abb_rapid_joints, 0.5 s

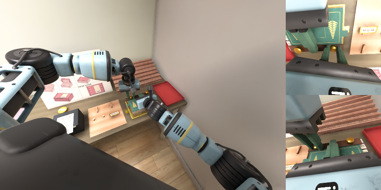R joints 79 0 -73 80 7 -36 43, 576 201 73, 64 68 -37, 74 -68 2, 0. L joints 122 44 -105 95 -89 76 -99, 538 246 72, 0 0 -100, -50 86 -1, 21. Torso joints 374. Base. Head 22 47. Camera 192 27 517, 64 26 -73, 37 -93 0
T_ROB_R: MoveAbsJ [79.3,0.0,-73.5,79.6,7.2,-36.3,42.8], vmax, fine, tool0;
T_ROB_R: g_MoveTo 0.0;
T_ROB_L: MoveAbsJ [122.0,43.6,-105.5,94.6,-88.9,76.0,-99.3], vmax, fine, tool0;
T_ROB_L: g_MoveTo 21.3;
Set_torso [373.9];
Set_base [0.0,0.0,0.0];
Set_head [21.9,47.0];

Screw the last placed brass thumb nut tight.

T_ROB_R: MoveAbsJ [80.0,-0.9,-75.5,75.1,11.1,-36.8,41.6], vmax, fine, tool0;
T_ROB_L: MoveAbsJ [120.1,42.6,-106.5,92.7,-90.7,74.6,-107.4], vmax, fine, tool0;
T_ROB_L: g_MoveTo 0.2;
Set_torso [371.9];
Set_base [0.0,-0.1,0.0];
Set_head [21.8,47.0];
